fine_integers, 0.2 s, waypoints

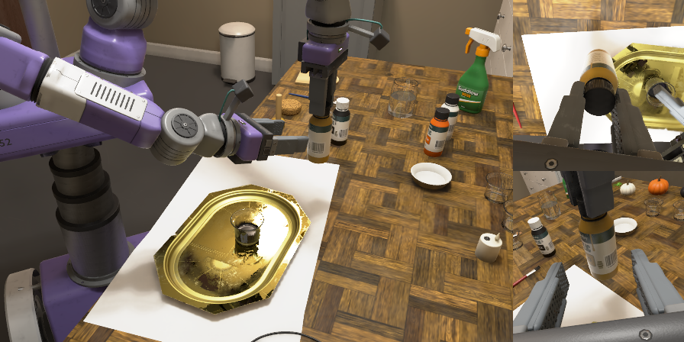R 426 370 933, -12 95 -28, 99 14 2, 64. L 417 441 978, 0 0 -100, 60 -80 0, 29. Camera 1072 19 1361, -75 33 -57, 41 91 0
42610,37019,93261,-12912,-15077,-9922,6400,41723,44097,97754,-29811,-9837,30,2910

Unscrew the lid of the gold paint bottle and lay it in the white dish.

42616,37658,93036,-12917,-14670,-9894,6400,41916,43363,98054,-29974,-9347,-10,32
